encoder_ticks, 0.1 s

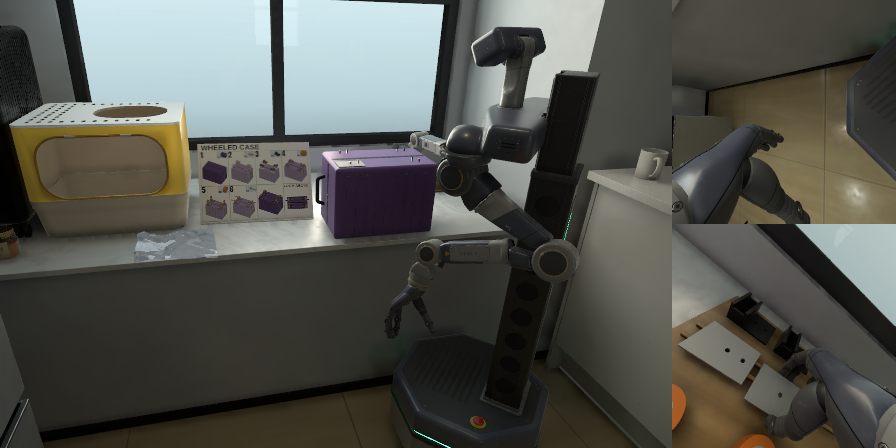R joints 50 65 -32 27 23 -51 9, 586 -657 700, 0 0 -100, 73 -69 0, 56, tips 15 10 124, 24 81 125, 6 81 125, -10 40 64, -21 39 58. L joints -13 -57 17 129 0 -63 -1, 127 305 596, -44 26 -86, -90 -4 44, 96, tips 15 12 123, 21 -106 124, 4 -106 125, -13 -107 122, -28 -104 102. Torso joints 421. Base. Camera -208 1329 1392, 46 -79 -41, -86 -51 3
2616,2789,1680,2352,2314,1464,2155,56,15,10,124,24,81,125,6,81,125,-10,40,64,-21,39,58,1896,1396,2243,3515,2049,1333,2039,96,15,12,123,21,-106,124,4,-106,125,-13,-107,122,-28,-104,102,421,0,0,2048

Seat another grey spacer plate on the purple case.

2616,2789,1680,2352,2314,1464,2155,41,16,24,123,23,74,125,6,73,124,-10,40,61,-20,40,56,1896,1396,2243,3515,2049,1333,2039,96,15,12,123,21,-106,124,4,-106,125,-13,-107,122,-28,-104,102,421,0,0,2048
